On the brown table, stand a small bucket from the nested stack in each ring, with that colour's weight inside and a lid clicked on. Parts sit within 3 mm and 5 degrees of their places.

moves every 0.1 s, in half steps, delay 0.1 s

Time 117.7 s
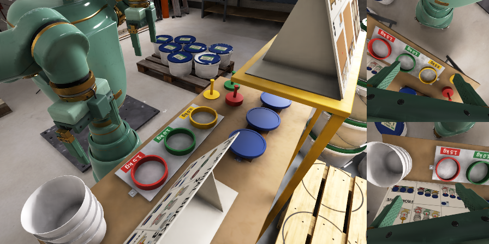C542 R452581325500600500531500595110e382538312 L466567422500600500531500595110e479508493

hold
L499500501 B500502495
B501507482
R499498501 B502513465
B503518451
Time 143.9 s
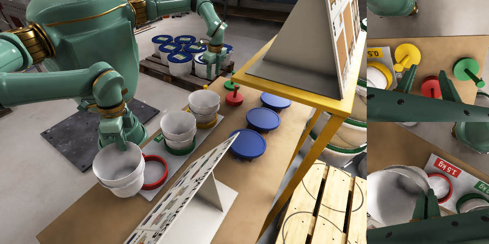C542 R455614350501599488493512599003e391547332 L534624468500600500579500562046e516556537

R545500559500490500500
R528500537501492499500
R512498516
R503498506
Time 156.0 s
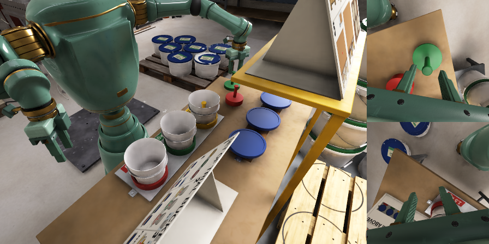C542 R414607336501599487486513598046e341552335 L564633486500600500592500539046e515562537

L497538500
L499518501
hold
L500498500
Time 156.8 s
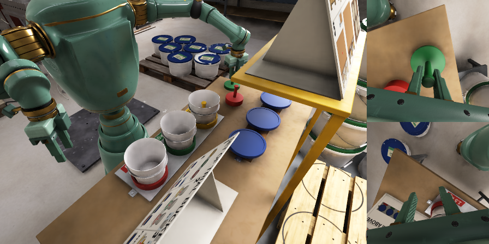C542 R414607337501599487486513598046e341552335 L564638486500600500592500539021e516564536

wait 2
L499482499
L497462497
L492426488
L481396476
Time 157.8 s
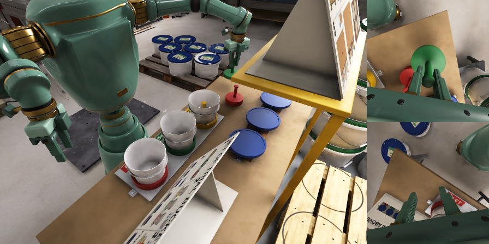C542 R414607337501599487486513598046e341552335 L558613478500600500593500537021e516554536

L447432424500506500500e515470460
L441450416500506500500e517474450
L438460410500506500500e516474446
L437464409500506500500e515474438
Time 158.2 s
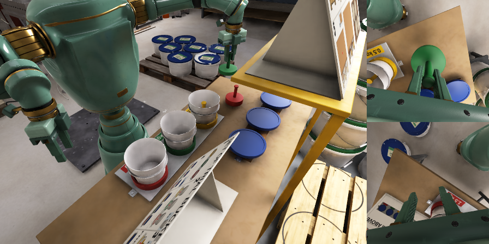C542 R414607336501599487486513598046e341552335 L547601461500600500594500533021e519548526

L434470409500508500500e512472433
L434474409499508499500e509476430
L435480410499506499500e507480424
L435484410500506500500e503482419
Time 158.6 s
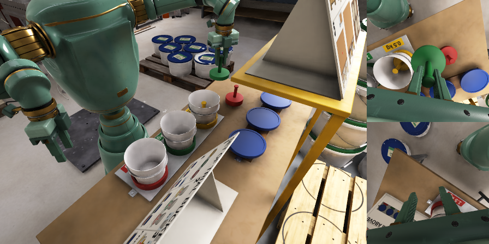C542 R414607336501599487486513598046e342552335 L534596442500600500596500529021e522544511

L434486409500508500500e497478413
L434486409499508499500
L434488409499506499500
L435486410499506501500
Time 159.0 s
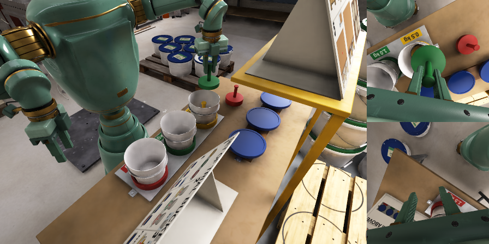C542 R414607336501599487486513598046e342552335 L520595422500600500597499524021e520540491

L435488410499506501500
L435488410499506499500
L435488410499506499500
L437488409499508499500
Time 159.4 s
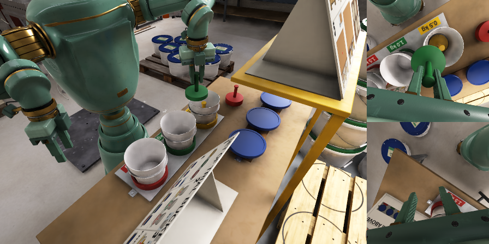C542 R414607336501599487486513598046e342552335 L506594402500600501598500519021e513538471

L437500412500508500500
L442520420499506501500
L462556446497504500500
L482586474
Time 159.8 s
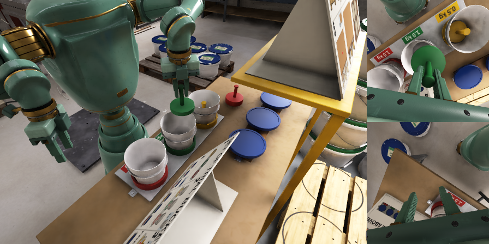C542 R414607336501599487486513598046e342552335 L493598384499600501599500514021e504543454

L495600494
L499594501
L501572504
L503544503
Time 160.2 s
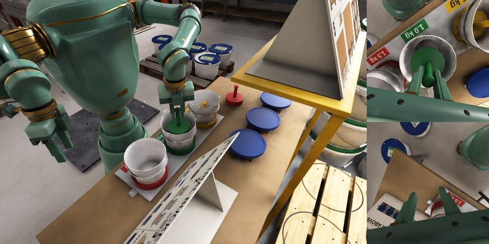C542 R414607336501599487486513598046e341552335 L492619382500600500599500514021e504556453

L503518503
hold
hold
hold
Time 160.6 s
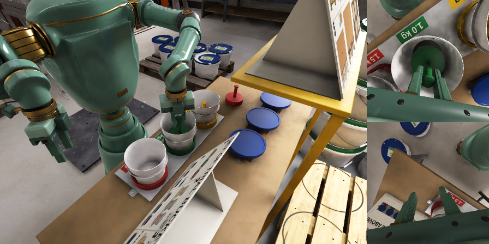C542 R414607336501599487486513598046e341552335 L492624382500600500599500514021e504558453

hold
hold
hold
L498492504
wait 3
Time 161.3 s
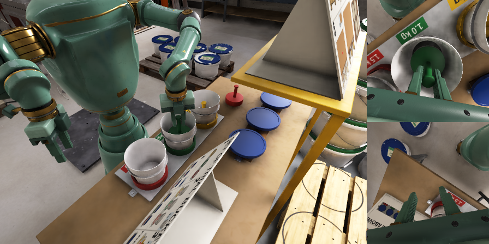C542 R414607336501599487486513598046e341552335 L492624382500600500599500514021e504558453

L496508501
L496524501
L497536503
L499536501
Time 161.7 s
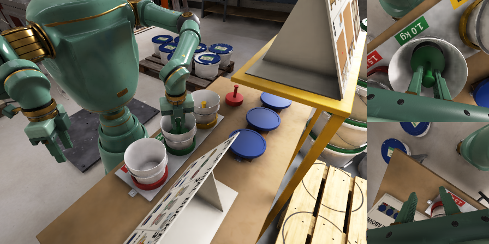C542 R414607336501599487486513598046e341552335 L492629382500600500599500514021e504561453

L497530503
L497524503500500500519
L499512501
hold
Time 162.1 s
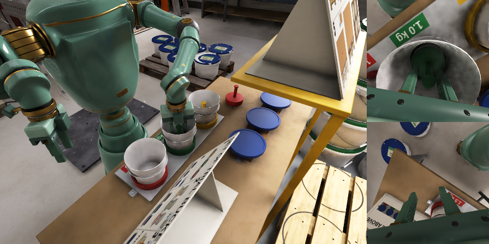C542 R414607336501599487486513598046e341552335 L492635382500600500599500514040e503565452

hold
hold
hold
hold
L500484503
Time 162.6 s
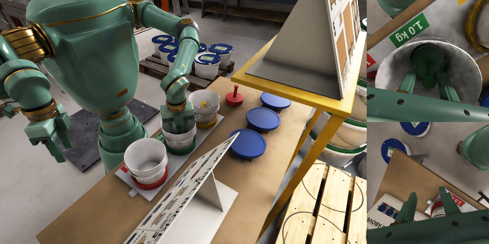C542 R414607336501599487486513598046e341552335 L492636382500600500599500514040e503565452

L500464503
L500436500
L503416503499500499506
L521426524496498498500
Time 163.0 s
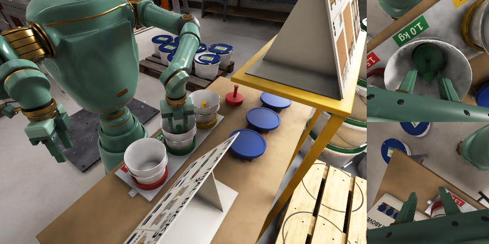C542 R414607336501599487486513598046e341552335 L492626383500600500599500514040e505558453

L543450548493494498500
L559476565487494498500
L567492574486494496500
L571500579486492496500
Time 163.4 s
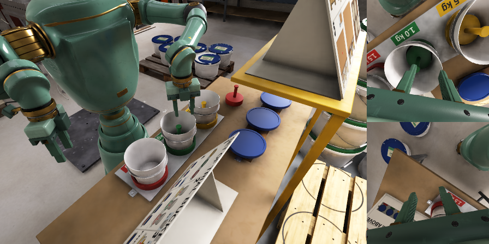C542 R414607336501599487486513598046e341552335 L501617393503600492598499517046e516554471

L571500579486492496500
L570500577486492496500
L570500577486492496500
L570500577486492496500
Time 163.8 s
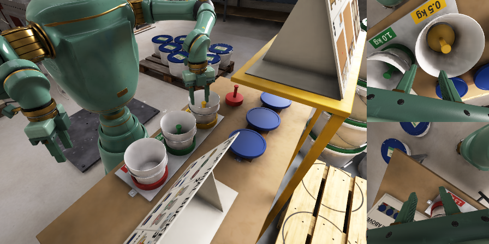C542 R414607336501599487486513598046e341552335 L517617410506598481597498523046e522556494

L570498577486492496500e504506604
L570500577486492496500
L570500577486494496500
L570502577486494496500
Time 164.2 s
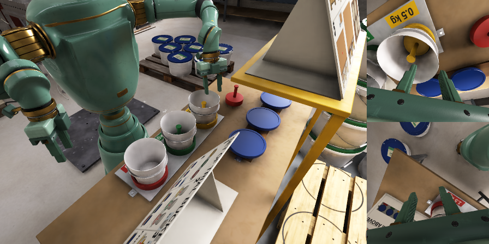C542 R414607336501599487486513598046e341553335 L532617426510595471596498529046e522558517

L571508579485492495500
L570512577485492495500
L568514576488492495500
L567516574488492495500
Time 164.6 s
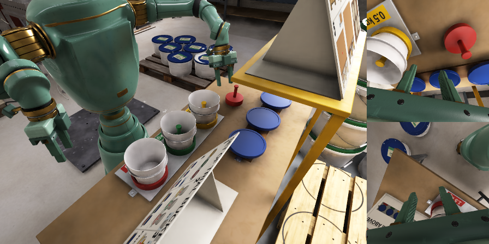C542 R414607337501599487486513598046e341552335 L547618443515591461594499534046e517562535

L562516568486492496500
L548514554489494497500
L531508534493496498500
L515504516
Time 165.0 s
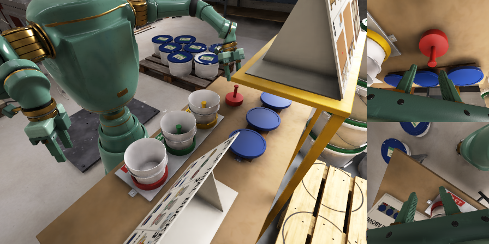C542 R414607337501599487486513598046e341552335 L559622456519587454592500539046e512563543

hold
hold
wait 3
L499498499
hold
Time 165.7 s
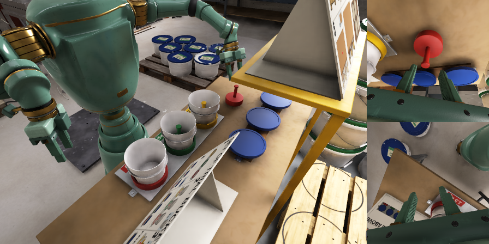C542 R414607336501599487486513598046e341552335 L560622457520587454592500539046e512563543

L499500499
L499500499
hold
L499500499
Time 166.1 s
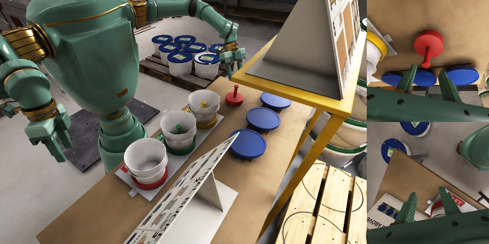C542 R414607336501599487486513598046e341552335 L560622457520587454592500539046e512563543

L500510492
L502526482
L506544471e514510468
L509556465
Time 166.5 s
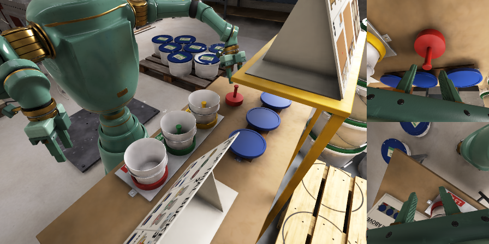C542 R414607337501599487486513598046e341552335 L560628453519587454592500539046e514565539

L509548471
L507536481
L505518490
hold
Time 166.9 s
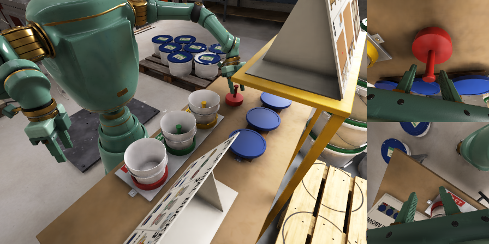C542 R414607336501599487486513598046e341552335 L562636448519587454592500539046e516568533

hold
L499498501500500500460
L499498501500500500460
L500498500499500499471
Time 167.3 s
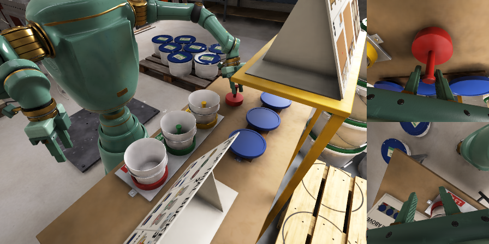C542 R414607336501599487486513598046e341552335 L562636448520587454592500539021e516568533

hold
hold
hold
L499484501
L497464497
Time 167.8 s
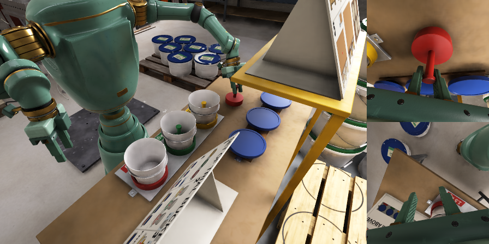C542 R414607336501599487486513598046e341552335 L562636448520587454592500539021e516568533

L491428487
L480398478499502499500
L469382471500506500500
L464384466500506500500
